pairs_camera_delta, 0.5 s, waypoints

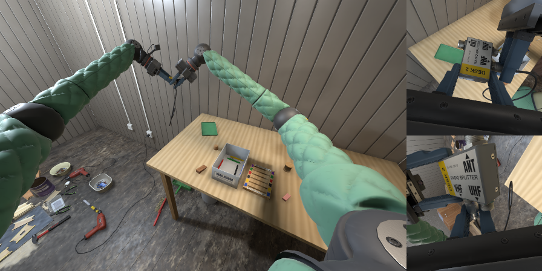R -156 -268 758, -74 59 32, 66 54 52, 17. L -184 -310 794, 73 48 49, 13 60 -79, 50. Camera 685, 0 -80 -60

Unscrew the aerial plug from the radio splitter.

R: position x=-4 y=+0 z=+0 rotation rx=-1.7 ry=-6.5 rz=+8.6 grip=+15 | L: position x=+2 y=+3 z=+2 rotation rx=+1.5 ry=+6.7 rz=-9.6 grip=-10
